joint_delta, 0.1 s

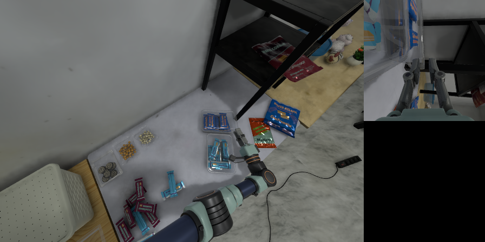R joints 18 43 29 85 -84 -19, 604 51 85, 37 92 -12, 3 11 99, 18. Torso joints 188. Base. Camera 236 49 698, 25 34 -91, 81 -59 0

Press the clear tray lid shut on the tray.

R519482545492479526500 B500500500
